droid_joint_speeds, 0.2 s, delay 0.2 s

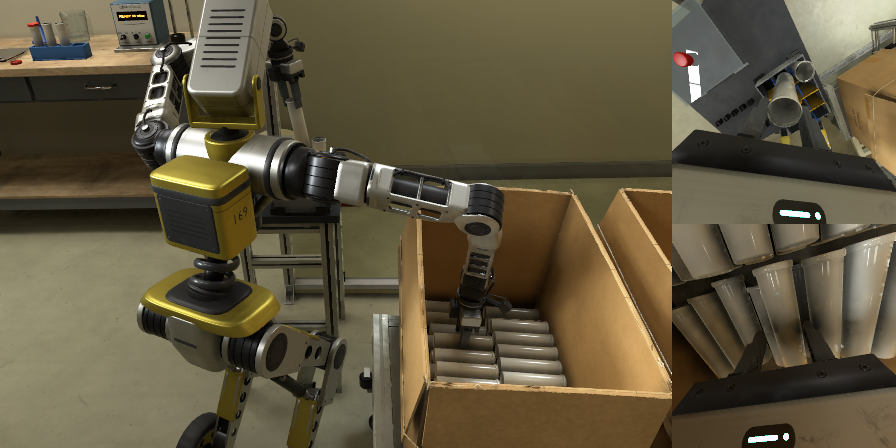R joints 63 74 -125 85 95 -26 74, 278 -461 496, 4 10 -99, -92 -39 -8, 52. L joints 115 32 -92 85 111 -95 35, 481 122 985, 8 -12 -99, -35 -93 8, 41. Torso joints 256. Base. Camera -796 -694 1483, 75 41 -51, 46 -89 -4

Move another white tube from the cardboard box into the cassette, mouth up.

[-0.08, -0.08, 0.02, -0.10, 0.09, 0.05, -0.06, 0.53, 0.00, -0.16, -0.06, -0.13, -0.02, -0.12, 0.00, 0.74, 0.000, 0.000, 0.000, 0.00]
